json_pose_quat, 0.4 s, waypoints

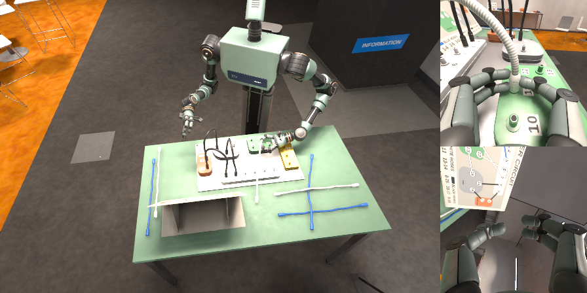R 532 -161 285, 90 44 -1, -17 36 92, 23, tips 0 -20 129, 12 19 131, -12 20 131. L 276 165 67, 52 -82 -25, -84 -54 0, 11, tips 0 15 129, 12 -12 130, -12 -12 130. Base. Camera 1161 375 1188, -54 -30 -78, -44 90 -4
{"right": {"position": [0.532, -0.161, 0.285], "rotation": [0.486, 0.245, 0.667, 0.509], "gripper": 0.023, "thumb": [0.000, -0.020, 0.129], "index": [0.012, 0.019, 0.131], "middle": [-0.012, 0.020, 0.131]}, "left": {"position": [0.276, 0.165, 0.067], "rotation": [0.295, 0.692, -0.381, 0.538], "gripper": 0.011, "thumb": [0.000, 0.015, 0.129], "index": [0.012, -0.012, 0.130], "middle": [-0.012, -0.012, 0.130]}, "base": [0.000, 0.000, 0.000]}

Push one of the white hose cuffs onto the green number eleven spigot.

{"left": {"position": [0.276, 0.165, 0.068], "rotation": [0.296, 0.692, -0.381, 0.538], "gripper": 0.023, "thumb": [0.000, 0.022, 0.130], "index": [0.012, -0.020, 0.130], "middle": [-0.012, -0.019, 0.130]}}
